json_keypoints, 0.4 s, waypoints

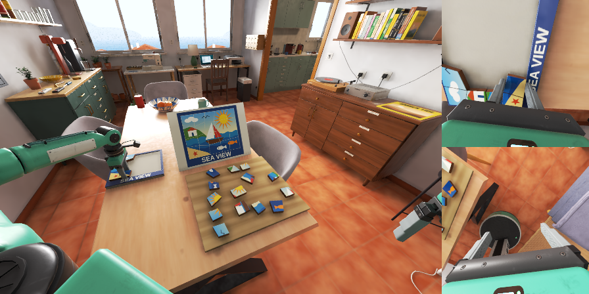R 425 -285 253, 0 0 -100, 0 -100 0, 110. L 443 686 32, 0 1 -100, -78 -63 -1, 44. Base. Camera 134 38 576, 74 34 -58, 41 -91 0
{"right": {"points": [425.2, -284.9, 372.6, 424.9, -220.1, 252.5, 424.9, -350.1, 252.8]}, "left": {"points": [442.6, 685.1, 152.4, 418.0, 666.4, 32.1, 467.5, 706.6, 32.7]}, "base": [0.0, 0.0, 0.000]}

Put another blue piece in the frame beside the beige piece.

{"right": {"points": [424.9, -285.1, 372.9, 424.7, -220.2, 252.8, 424.7, -350.2, 253.0]}, "left": {"points": [442.1, 685.3, 152.2, 411.7, 661.9, 31.8, 472.8, 711.5, 32.5]}}
